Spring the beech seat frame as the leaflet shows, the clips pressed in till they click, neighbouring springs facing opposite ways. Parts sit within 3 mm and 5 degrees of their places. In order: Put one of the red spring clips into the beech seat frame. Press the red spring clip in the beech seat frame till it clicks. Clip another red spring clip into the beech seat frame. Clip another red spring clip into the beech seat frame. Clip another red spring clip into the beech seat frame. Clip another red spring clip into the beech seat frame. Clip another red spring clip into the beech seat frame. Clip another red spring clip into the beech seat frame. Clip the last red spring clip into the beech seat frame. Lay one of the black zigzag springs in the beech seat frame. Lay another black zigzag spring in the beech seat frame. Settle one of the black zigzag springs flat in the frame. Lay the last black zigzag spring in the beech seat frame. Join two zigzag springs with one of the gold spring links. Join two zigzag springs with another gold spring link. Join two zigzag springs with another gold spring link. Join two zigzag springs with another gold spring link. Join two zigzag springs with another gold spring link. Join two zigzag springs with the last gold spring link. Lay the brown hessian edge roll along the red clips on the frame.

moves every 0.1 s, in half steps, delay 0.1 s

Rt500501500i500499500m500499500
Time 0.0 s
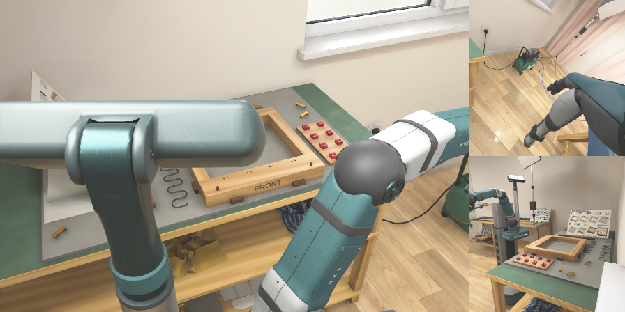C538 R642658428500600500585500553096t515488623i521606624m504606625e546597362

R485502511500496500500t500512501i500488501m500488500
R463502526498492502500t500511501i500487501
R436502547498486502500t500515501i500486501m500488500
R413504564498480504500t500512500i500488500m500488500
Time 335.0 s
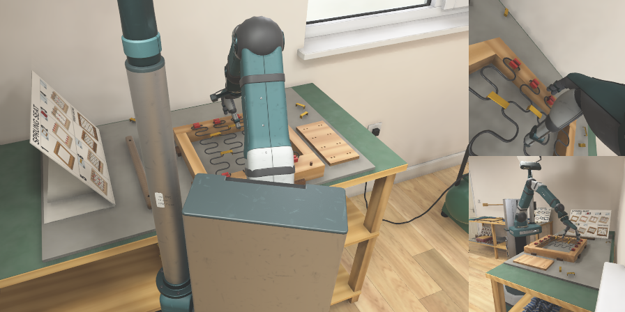C538 R493683538515599496467509594096t515488623i521605625m504606625e509579441

R397508529498494506500
R381510532498494508500
R374510534498494508500
R372512534498494508500
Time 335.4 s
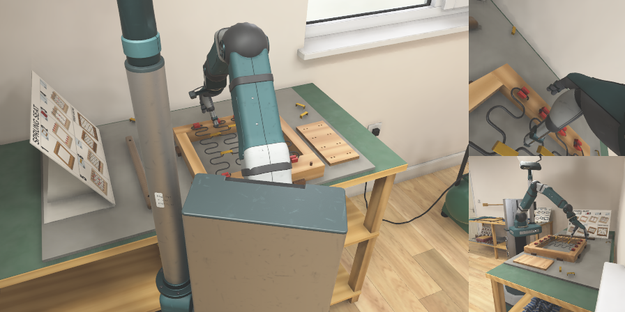C538 R473685545511599495462509592096t515488623i521605625m504606625e502584448

R371512532498494508500
R371510532498496508500
R372510534498498510500
R372510534498498510500
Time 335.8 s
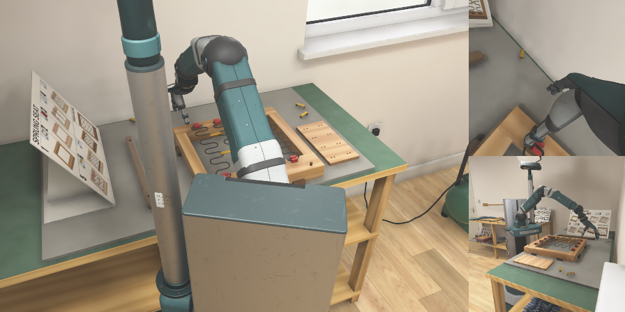C538 R447687552506600493458509591096t515488623i521605625m504606625e491594456

R372512534496498508500
R378510534496498508500
R387510532498500508500
R411508524
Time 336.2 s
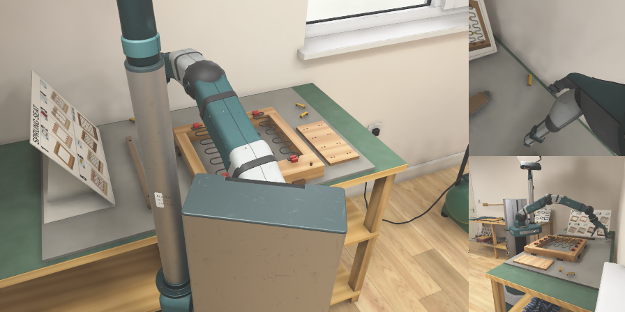C538 R419689560501599490457509590096t515488623i521605625m504606625e477616465

R435506517500500506500
R462502510
R486500505500502502500
hold
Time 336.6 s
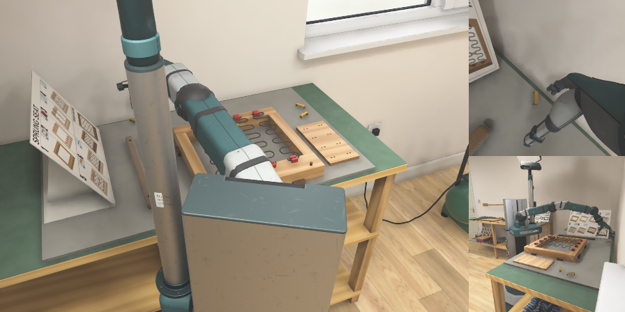C538 R410690562498599490457509590096t515488623i521605625m504606625e473628467

R500500500500500500500
hold
hold
R500498500
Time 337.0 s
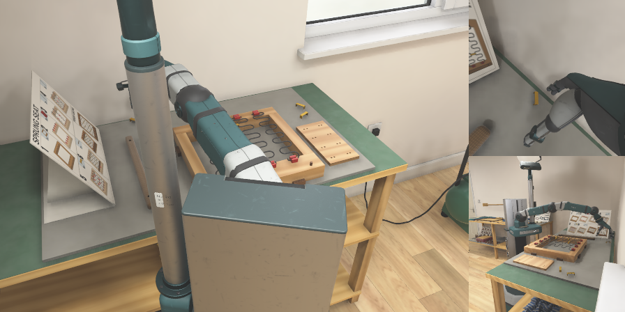C538 R410690562498599489457509590096t515488623i521605625m504606625e472629467

hold
hold
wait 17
R502514500502494496500
R504530500504488494500
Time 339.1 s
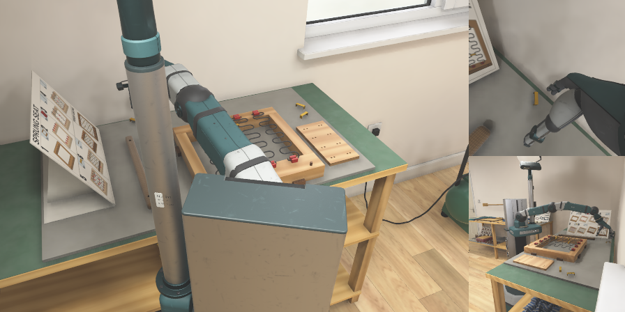C538 R410690562498599489457509590096t515488623i521605625m504606625e472629467

R504542500504488494500
R502542500
R498528496
R494510490
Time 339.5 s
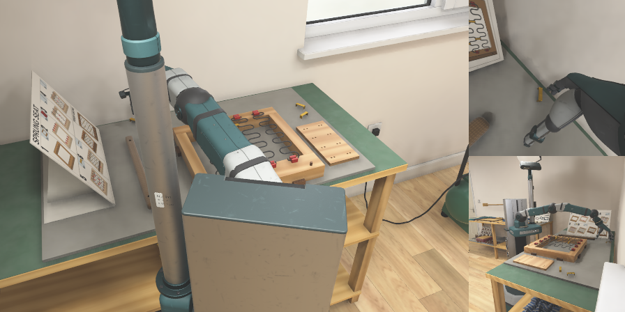C538 R411697562503600491452509587096t515488623i521605625m504606625e472631468

R487498485496500500500
R485496481494500498500
R487498477494500498500
R491498474
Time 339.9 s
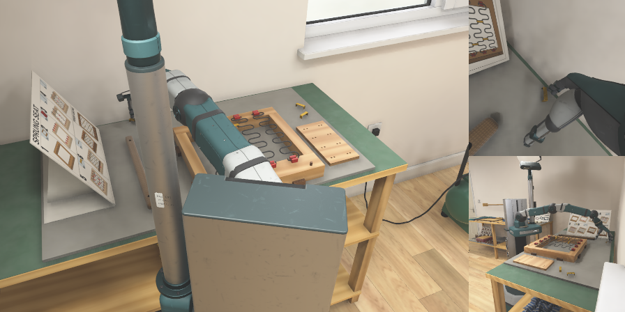C538 R409698560503599489451511587096t515488623i521605624m504606625e471631467

R495498480
R498498492
R496484506
R497466512
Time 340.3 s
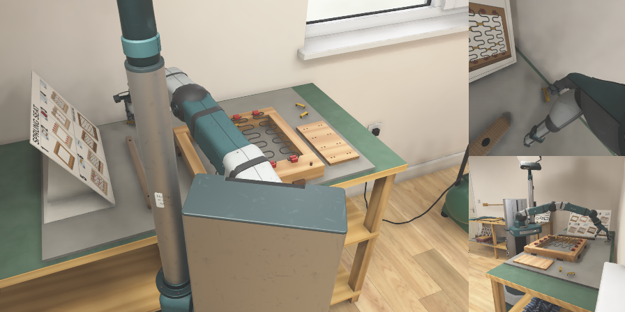C538 R407698556503599488451512587096t515488623i521605624m504606625e470627466

R498458508
R500460500
R500474498
R500488498
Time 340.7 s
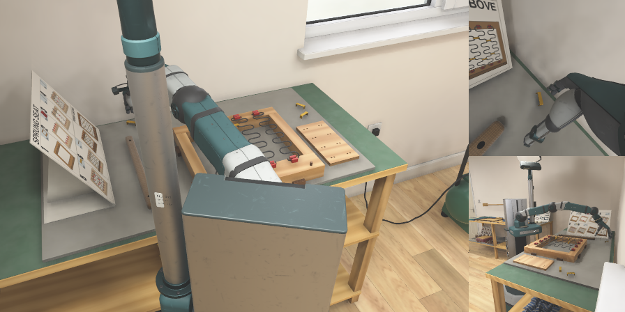C538 R407691557503599488451512587096t515488623i521605624m504606625e470628466

hold
hold
hold
R504518506
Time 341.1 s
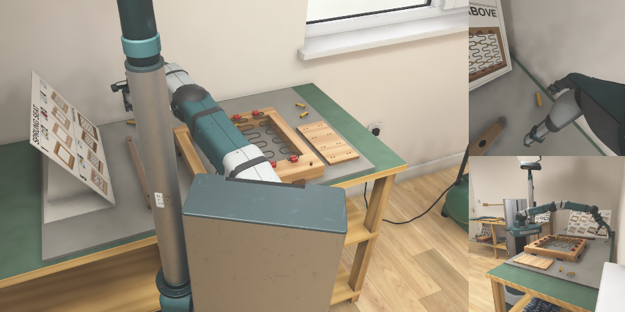C538 R407689557503599488451512587096t515488623i521605624m504606625e470628466

R508534510502498498500
R508542508502496498500
R504536502
R500526496
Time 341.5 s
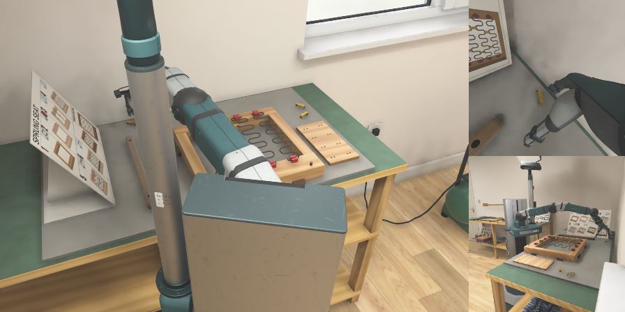C538 R408696558504599489450512586096t515488623i521605624m504606625e471630467

R498514494
R495504488
R495500484
R493500480498500502500
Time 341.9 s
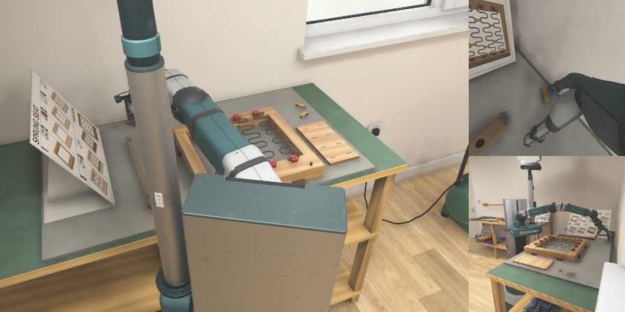C538 R407699557504599489450512586096t515488623i521605624m504606625e470629466

R493498478
R495500484
R498496494
R498484506
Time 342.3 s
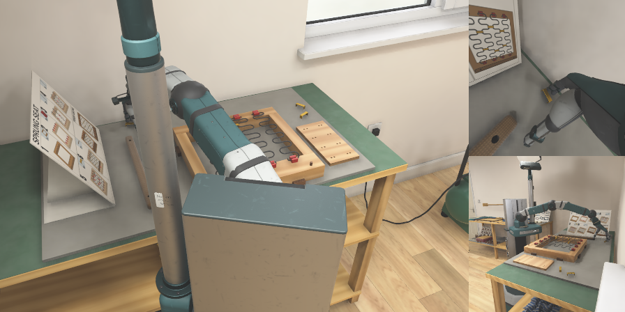C538 R406698553503599488450512586096t515488623i521605624m504606625e470625464

R497466510
R498456508
R500460500
R502474498
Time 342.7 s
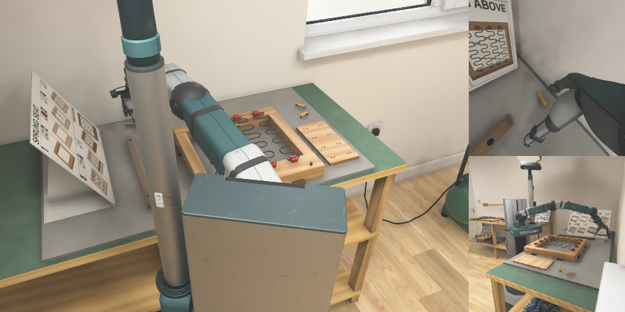C538 R406692555503599488450512586096t515488623i521605624m504606625e470625465

hold
hold
hold
hold
R502520504500500500500
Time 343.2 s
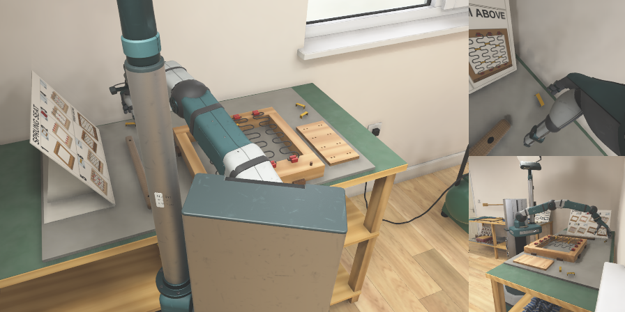C538 R406690554503599488450512586096t515488623i521605624m504606625e470624464

R504538506
R504544504500498498500
R502534498
R500520490
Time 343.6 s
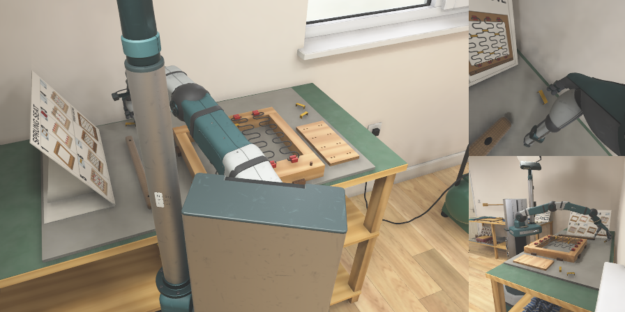C538 R407696555504599488449512585096t515488623i521605624m504606625e470627465

R499508484500500502500
R501500476
R505498470
R510498469
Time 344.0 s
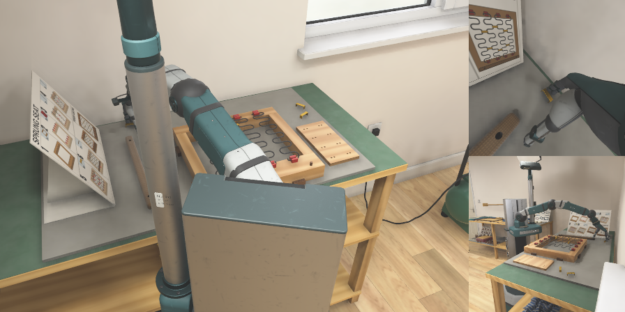C538 R407698551503599488449512585096t515488623i521605624m504606625e470623464

R517498471
R517498475
R515500479500496498500
R511500487502492496500
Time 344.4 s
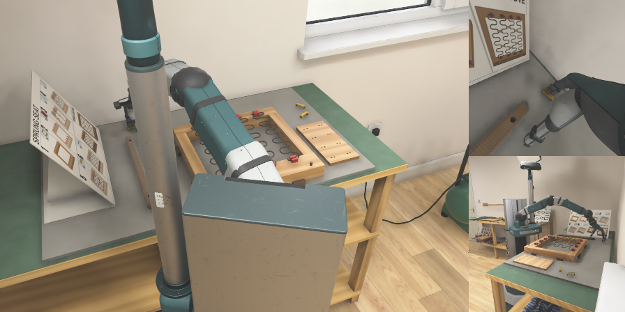C538 R409698546503599488449512585096t515488623i521605624m504606625e472614460

R508500496502490496500
R506500498504490496500
R506500498504490496500
R506500498502490494500
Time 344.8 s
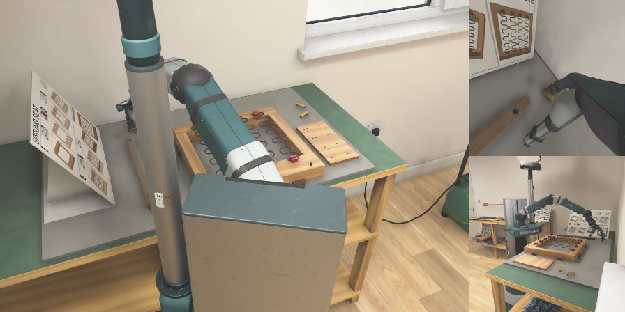C538 R411698545507599491444511582096t515488623i521605624m504606625e473611459

R504500498502490494500
R504500498504490494500
R506500498504490496500
R506500498504490496500
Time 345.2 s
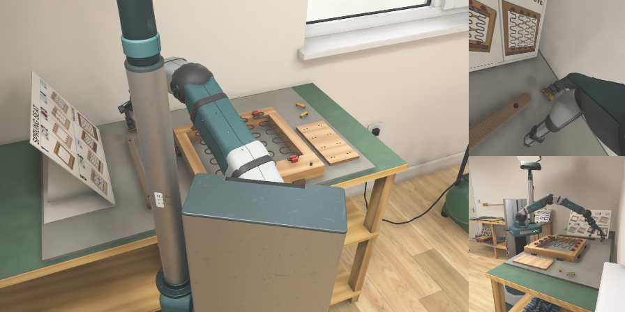C538 R412698544511599494438512578096t515488623i521605624m504606625e473611459

R506500500502490494500
R506500498502490494500
R506500498504490494500
R506500498504490496500
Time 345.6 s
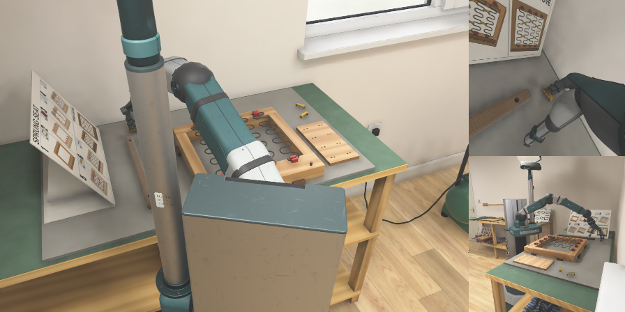C538 R413698544515599497433513573096t515488623i521605624m504606625e473610459

R506500498504490496500
R506500500504490496500i501501500
R504500500502492496500
R502500500500494496500
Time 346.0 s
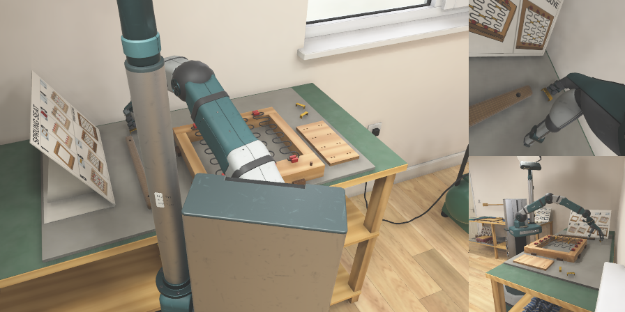C538 R415698544518598501429513569096t515488623i521606624m504606625e473609458

R500498500
R494486502
R486472509502498500500i500499500
R477472525504494500500i499499500
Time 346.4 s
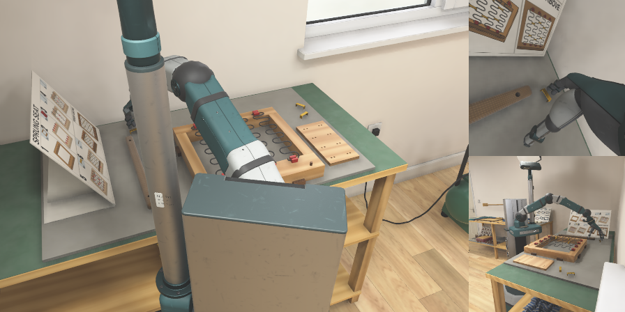C538 R414696544520598501427514567096t515488623i522606624m504606625e473609458

R472482539506490498500
R474494541506490498500
R480498533506492498500
R489498519504496500500
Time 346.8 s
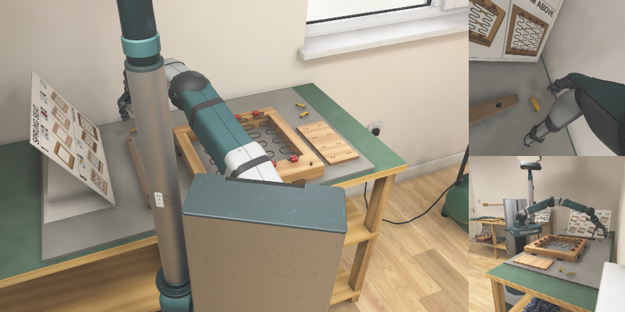C538 R409693552521598506424513563096t515488623i521605624m504606625e471616461

hold
hold
hold
hold
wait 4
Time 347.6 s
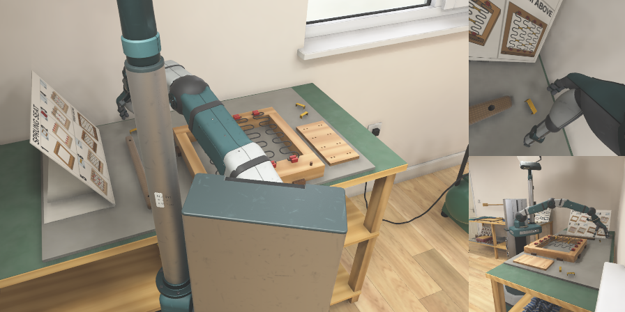C538 R408693553521597507423512563096t515488623i521605624m504606625e470620462

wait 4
Rm500498500
Ri498500500m500480499
Ri496500500m500456486
Ri495500500m501444462
Rm502457456
Rm502480466
